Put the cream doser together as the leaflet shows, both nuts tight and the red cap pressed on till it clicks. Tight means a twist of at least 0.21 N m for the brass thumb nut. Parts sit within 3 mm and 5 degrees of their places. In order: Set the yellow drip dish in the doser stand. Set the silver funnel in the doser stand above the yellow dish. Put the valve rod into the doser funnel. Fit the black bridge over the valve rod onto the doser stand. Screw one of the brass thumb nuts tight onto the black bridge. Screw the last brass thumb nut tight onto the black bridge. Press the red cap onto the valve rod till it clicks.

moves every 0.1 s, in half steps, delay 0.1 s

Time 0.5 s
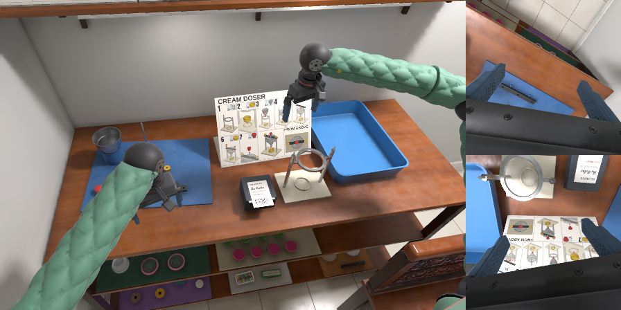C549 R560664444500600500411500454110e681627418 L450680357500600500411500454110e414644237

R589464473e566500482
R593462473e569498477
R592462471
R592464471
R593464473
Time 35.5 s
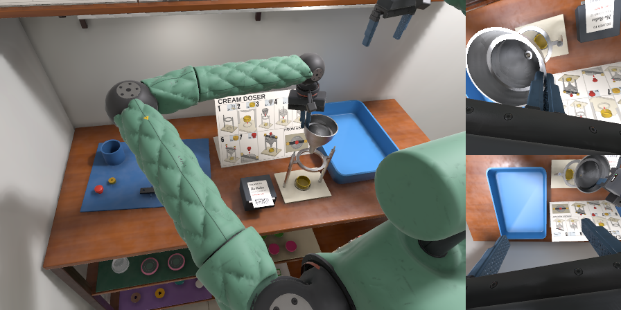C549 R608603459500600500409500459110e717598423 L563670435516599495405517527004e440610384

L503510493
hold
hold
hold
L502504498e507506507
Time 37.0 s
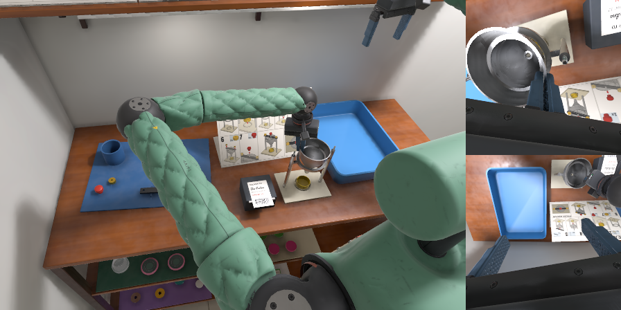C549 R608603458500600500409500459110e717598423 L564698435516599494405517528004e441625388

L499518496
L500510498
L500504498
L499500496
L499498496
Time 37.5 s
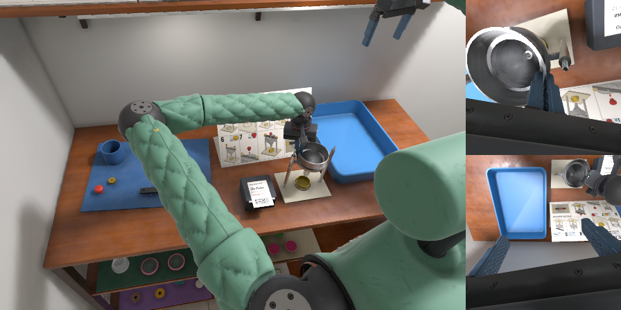C549 R608603458500600500409500459110e717598423 L564702435516599494405517528004e441628388

hold
hold
L500498498500500500521
hold
hold
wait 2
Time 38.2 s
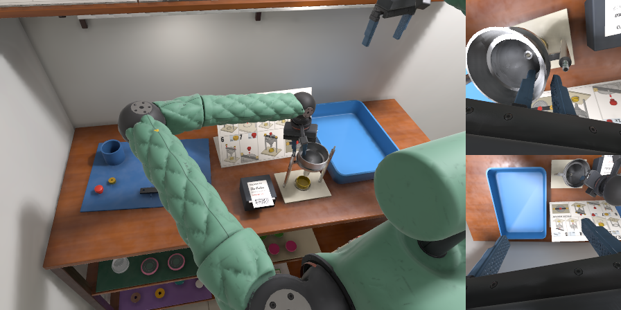C549 R608603458500600500409500459110e717598423 L565703435516599494405517528025e442628388

hold
L499488496
L497478496500500500520
L495466497
L490456500
L472454503
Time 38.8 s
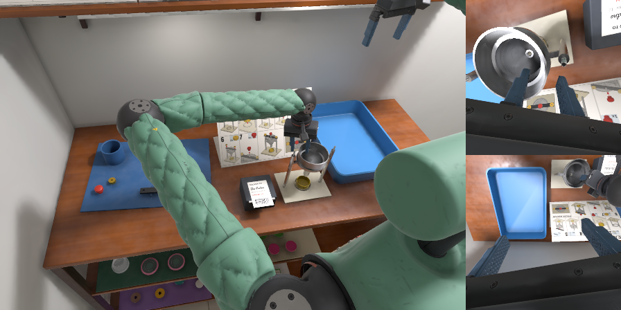C549 R608603458500600500409500459110e717598423 L564699435516599494405517528042e441626388

L450460507500498502500e474482478
L427472514e462488469
L408482517502500502500e452500460
L396492519503500504500e449506457
L394492522501498504500e453504458
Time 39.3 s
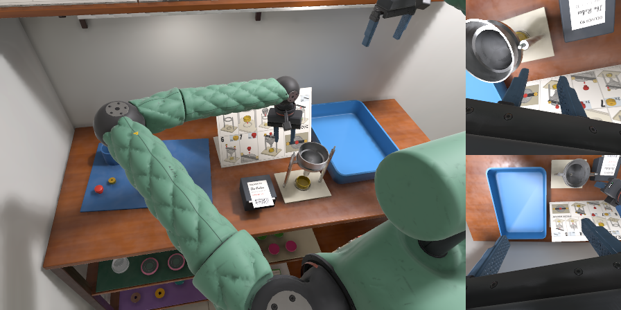C549 R608603458500600500409500459110e717598423 L546690439515599495405515528045e431622379

L394494522501498504500e458506459
L398494521e460506459
L396494519501500504500e464506462
L394494520501498504500e464506460
L394494520501498504500e469506463
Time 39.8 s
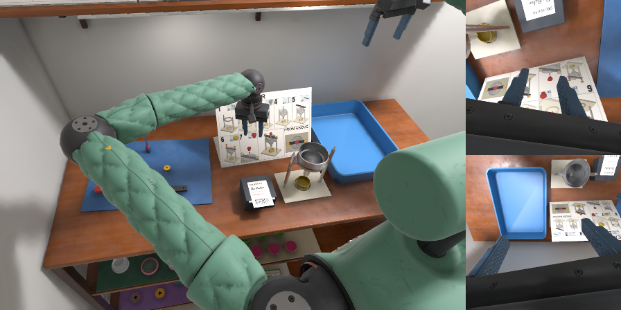C549 R608603458500600500409500459110e718598423 L521689445512599496404513527045e418621366

L392496520501498504500e471510465
L394496522503500506500e476508470
L398498521e481508475
L396496521501498504500e481506473
L394498520501498504500e483508477
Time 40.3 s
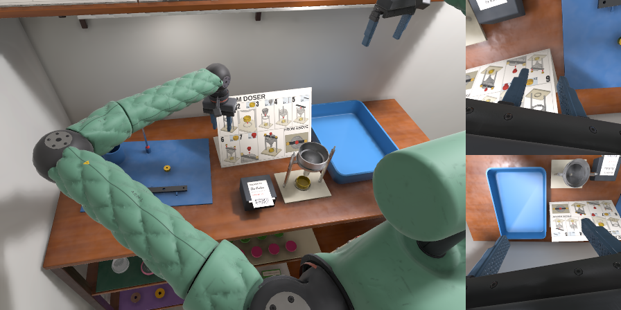C549 R608603458500600500409500459110e718598423 L489689452509600497404509526045e408622354

L396498519501498504500
L396498519501498504500
L394500522503498504500
L396502521503500504500e495508493
L396506519501500504500e497506496
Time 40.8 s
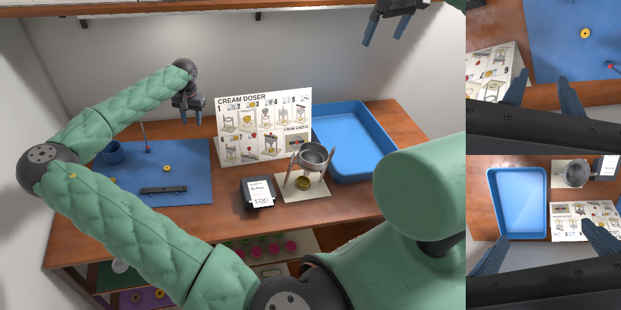C549 R608603458500600500409500459110e718598423 L461690459506600498403506524045e403624346

L396508519501498506500e498514498
L396512519e501514504
L394514522503498504500
L394514522503500504500
L398514519501500504500
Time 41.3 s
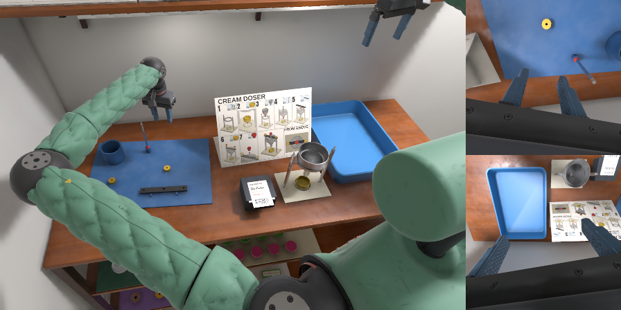C549 R608603458500600500409500459110e718599423 L433693465503600499403503523045e401625342

L408514517501498504500
L421510515503498504500e510514521
L445504510503500504500e512504520
L466502504e512504520
L486500499e510510521
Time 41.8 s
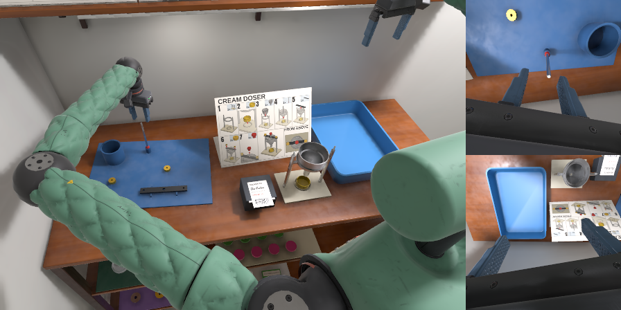C549 R608603458500600500409500459110e718599423 L412697470501600500403501523045e401627343

Le508512519
L499498496
hold
hold
hold
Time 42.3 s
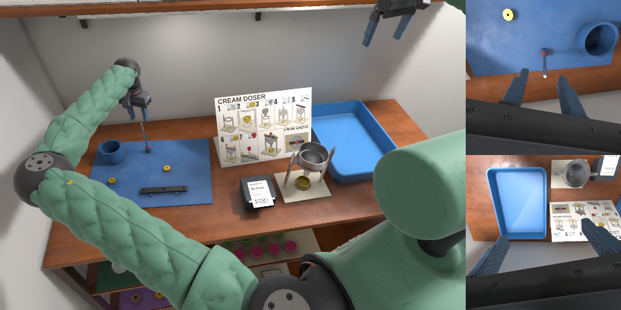C549 R608603458500600500409500459110e719598422 L411697470500600500403500523045e401628343

L498504502
L497516507
L498528509
L498538511
L497542507
